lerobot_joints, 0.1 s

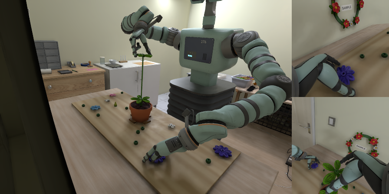R joints 96 50 -67 107 -129 70 -111, 509 30 1129, -6 49 -87, 99 13 0, 50, tips 12 -4 105, 13 78 106, 5 38 53. L joints 50 53 -49 64 112 -44 12, 613 270 840, -7 -49 -87, -99 14 0, 52, tips 13 4 104, 13 -83 105, 5 -37 62. Torso joints 260. Camera 901 557 1207, -58 -72 -37, -79 61 5
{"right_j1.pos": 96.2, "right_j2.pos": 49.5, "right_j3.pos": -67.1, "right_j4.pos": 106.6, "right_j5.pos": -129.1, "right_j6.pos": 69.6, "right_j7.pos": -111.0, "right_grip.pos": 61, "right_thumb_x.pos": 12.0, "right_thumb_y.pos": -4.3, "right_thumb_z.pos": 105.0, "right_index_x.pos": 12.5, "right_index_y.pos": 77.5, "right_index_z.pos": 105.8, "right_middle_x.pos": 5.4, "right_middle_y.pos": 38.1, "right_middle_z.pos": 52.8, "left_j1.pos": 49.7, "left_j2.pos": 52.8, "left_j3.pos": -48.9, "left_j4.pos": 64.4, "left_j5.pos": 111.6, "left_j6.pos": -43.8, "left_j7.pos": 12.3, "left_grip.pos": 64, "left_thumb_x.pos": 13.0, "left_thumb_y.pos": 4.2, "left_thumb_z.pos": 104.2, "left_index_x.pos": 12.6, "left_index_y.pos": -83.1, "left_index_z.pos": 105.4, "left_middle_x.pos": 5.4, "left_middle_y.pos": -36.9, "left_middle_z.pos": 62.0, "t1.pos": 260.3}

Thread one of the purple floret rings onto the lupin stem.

{"right_j1.pos": 92.6, "right_j2.pos": 48.8, "right_j3.pos": -68.9, "right_j4.pos": 107.9, "right_j5.pos": -133.4, "right_j6.pos": 67.1, "right_j7.pos": -108.2, "right_grip.pos": 43, "right_thumb_x.pos": 12.2, "right_thumb_y.pos": 4.4, "right_thumb_z.pos": 106.7, "right_index_x.pos": 12.8, "right_index_y.pos": 68.5, "right_index_z.pos": 106.5, "right_middle_x.pos": 5.4, "right_middle_y.pos": 38.1, "right_middle_z.pos": 52.7, "left_j1.pos": 49.7, "left_j2.pos": 52.8, "left_j3.pos": -48.9, "left_j4.pos": 64.3, "left_j5.pos": 111.6, "left_j6.pos": -43.8, "left_j7.pos": 12.3, "left_grip.pos": 64, "left_thumb_x.pos": 13.0, "left_thumb_y.pos": 4.3, "left_thumb_z.pos": 105.1, "left_index_x.pos": 12.7, "left_index_y.pos": -83.1, "left_index_z.pos": 105.8, "left_middle_x.pos": 5.4, "left_middle_y.pos": -37.0, "left_middle_z.pos": 62.1, "t1.pos": 260.3}
